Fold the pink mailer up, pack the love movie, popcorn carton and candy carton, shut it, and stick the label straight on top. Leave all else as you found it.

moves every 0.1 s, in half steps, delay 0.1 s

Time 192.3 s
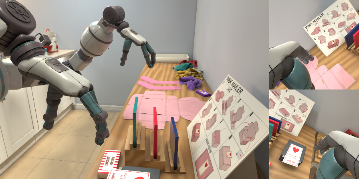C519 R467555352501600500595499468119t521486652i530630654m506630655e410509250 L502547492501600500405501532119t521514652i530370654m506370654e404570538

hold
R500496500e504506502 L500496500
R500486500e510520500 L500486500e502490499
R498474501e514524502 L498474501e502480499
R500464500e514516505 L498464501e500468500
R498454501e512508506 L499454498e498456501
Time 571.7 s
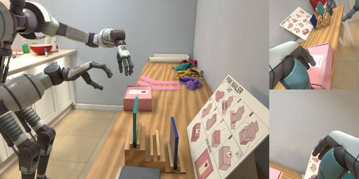C519 R462568495582557497556419484075t521510653i530606655m506606654e321588422 L481574573504600495446506584083t521493653i530390655m505390654e406534697

R491476472t500492500 L470476570499462498500
R492476473t500495500 L472474569499464498500
R492478473 L472476569497464500500
R493476475 L472476566497466500500
R495486484 L481486542500478500500
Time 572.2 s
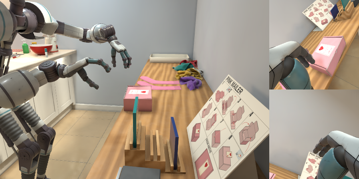C519 R460562488582557497556419484095t521500653i530615655m506615654e319580415 L474567591507600494421509561095t521500653i530385655m505385654e389525710

L494494515
hold
L503502498
hold
hold
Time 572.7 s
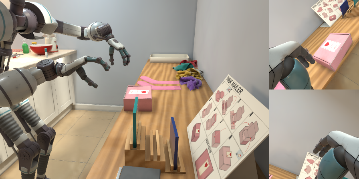C519 R460561487582557497556419484095t521500653i530615655m506615654e318579414 L472566595507600495417509556095t521500653i530385655m505385654e388523711

L497498500
hold
L500500500
hold
hold
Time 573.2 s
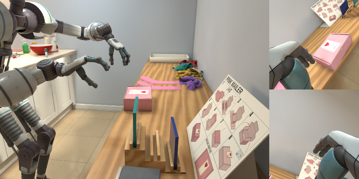C519 R459561487582557497556419484095t521500653i530615655m506615654e318579414 L472566595507600495417509556095t521500653i530385655m505385654e388523711

hold
L519506478501512502500t501496500i500503500m501504500
L542512456504526502500t501493500i500507500m501507500
L554518442505534504500t500490500i500510500m500510500e572534446
L557518442505534504500t500489500i500511500m500510500
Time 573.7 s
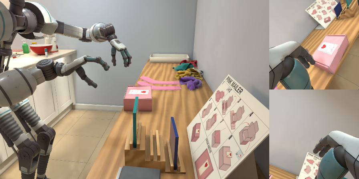C519 R459560487582557497556419484095t521500653i530615655m506615654e318579414 L478568588505600496427506568081t522493653i530392655m506392654e397528705

L553514445505534504500t500489500i500510500m500511500
L549516445504534502500t500489500i500510500m500511500
L551514444504534502500t500490500i500510500m500511500
L551516444504534502500t500491500i500511500m500511500
L552516443504534502500t500491500i500511500m500510500
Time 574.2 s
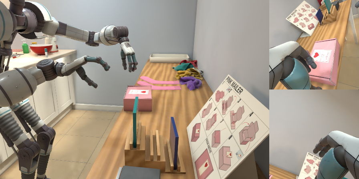C519 R459560487582557497556419484095t521500653i530615655m506615654e318579414 L492572574502600500450501587048t521477653i530408655m506409654e415535688

L552516443506534501500t500491500i500505500m500505500
L551516444507534502500t500498500i500504500m500503500
L551514444507534502500t500497500
L552514446504532502500t500497499i500504499m500502499
L551516444504532502500t500499500i500501500m500501500e555498413
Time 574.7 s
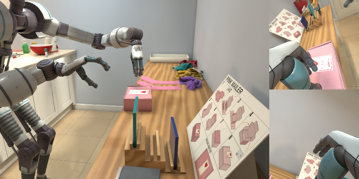C519 R459560487582557497556419484095t521500653i530615655m506615654e318579414 L505576560500600504479496598032t522469653i530417654m506416654e431538667

L544520442504530502500t500499500i500501500e550496414
L534522439504524502500t500494499i500504499m500502500
L520528440503514500500t500499500i499500500m499500500
L505532444i500498500m500499500
L498534451500500497500t500503501i500497501
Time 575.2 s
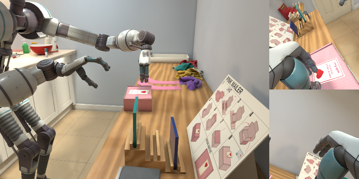C519 R459561487582557497556419484095t521500653i530615655m506615654e318580414 L513583545499600507497493600029t521466653i529418654m506417654e440539648

L496536458
L498538474
R500500500 L500540490
L501532502
L498524501
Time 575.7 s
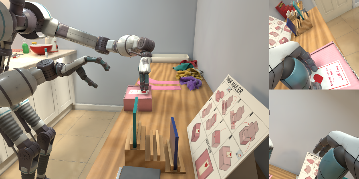C519 R459561487582557497556419484095t521500653i530615655m506615654e318579414 L512592539500600507496493600032t521468653i530416655m506416654e440544643

L498516501
L499516498
L500510500
hold
L501508502i500498500
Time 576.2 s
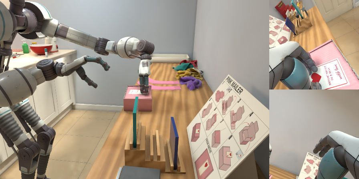C519 R459560487582557497556419484095t521500653i530615655m506615654e318579414 L512594539500600506496494600031t521468653i530417654m506416654e439545643

L504508502e503494498
L506508501
L508508501m500499501
L508508501i500498501
L508508501i500497501
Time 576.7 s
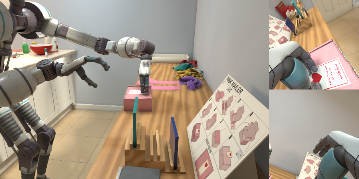C519 R459560487582557497556418484095t521500653i530615655m506615654e318579414 L513594539500600506497494600031t521468653i530417654m506417654e440544643

hold
Lm499498502
L504508502i500497501
hold
Li500497501m499497501
L501502502
L501492502i499497500m500497501
L501480502m500497501
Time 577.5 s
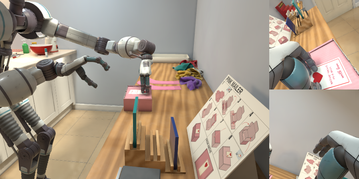C519 R459560487582557497556419484095t521500653i530615655m506615654e318579414 L514593539500600506496494600033t521468653i530415655m505416655e440544643

L501466504i500500499m501499500
L501450512i500502500m501501499
L502444516m500502499
L503460510
Lm500501500
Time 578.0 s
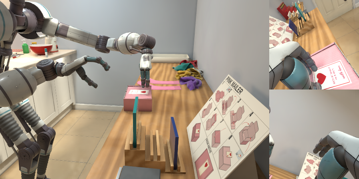C519 R459560487582557497556418484095t521500653i530615655m506615654e318579414 L514583541500600507496493600033t521468653i529415655m506415655e441539645

hold
hold
hold
hold
L477490533497486500500t500503500i500497500m500497500
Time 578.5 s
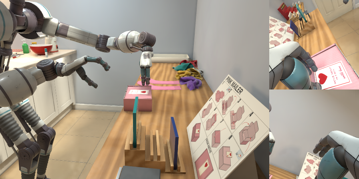C519 R459560487582557497556419484095t521500653i530615655m506615654e318579414 L514582541500600507496493600032t521468653i529416655m506416655e441539645

L454482562496470498500t500506500i500494500m500493500e457500603
L442476582495462496500t500509500i500491500m500491500e443496626
L438476580493462498500t500511500i500490500m500490500
L440478576493462498500t500511500i500489500m500490500
L441480575493462498500t500511500i500489500m500489500
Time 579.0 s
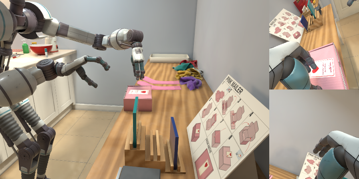C519 R459560487582557497556418484095t521500653i530615655m506615654e318579414 L500577559501600503466498594058t521481654i530403655m506403655e427539672

L443478573493464498500t500511500i500489500m500489500
L442478576493464498500t500511500i500490500m500489500
L441478577494464499500t500511500i500490500m500489500
L442478576496462498500t500508500i500492500
L443478573496462498500e424460578
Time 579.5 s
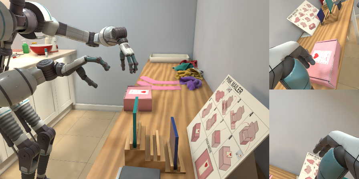C519 R459560487582557497556419484095t521500653i530615655m506615654e318579414 L485571578504600498437504578092t521498654i530386655m506386655e407534696

L443478573496462498500
L441478575494464499500
L443480571494466499500
L464486545496478498500
hold
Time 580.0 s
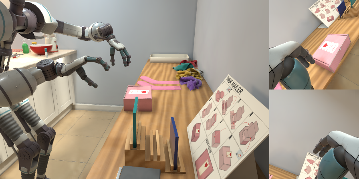C519 R459560487582557497556418484095t521500653i530615655m506615654e318579414 L471566595508600495417509556095t521500654i530384655m506385655e388522712

L502502499
hold
hold
hold
hold
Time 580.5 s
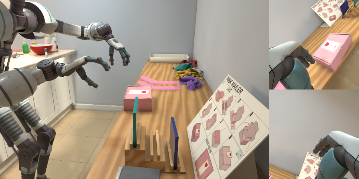C519 R459560487582557497556419484095t521500653i530615655m506615654e318579414 L472566595507600495417509555095t521499654i530384655m506385655e388522712

hold
hold
hold
hold
hold
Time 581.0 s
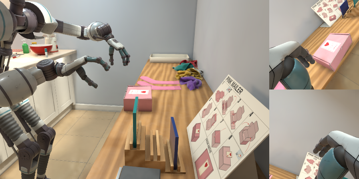C519 R459560487582557497556419484095t521500653i530615655m506615654e318579414 L472566595507600495417509555095t521499654i530384655m506385655e388523712

hold
hold
hold
hold
hold
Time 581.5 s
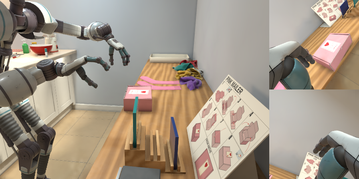C519 R459560487582557497556419484095t521500653i530615655m506615654e318579414 L472566595507600495417509555095t521499654i530384655m506385655e388523712

done
